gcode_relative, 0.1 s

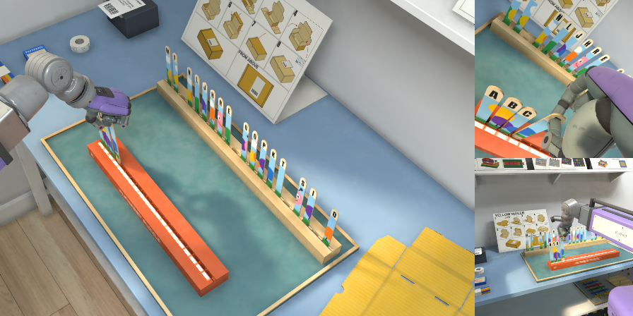R 580 290 157, -5 -4 -100, 99 14 -6, 0, tips 17 40 103, 20 51 102, 7 32 70, -8 28 64, -17 31 57. Base. Camera 464 -601 1101, 27 58 -77, 92 -38 4

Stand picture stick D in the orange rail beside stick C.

G91 G1 X0.0 Y0.0 Z-2.9
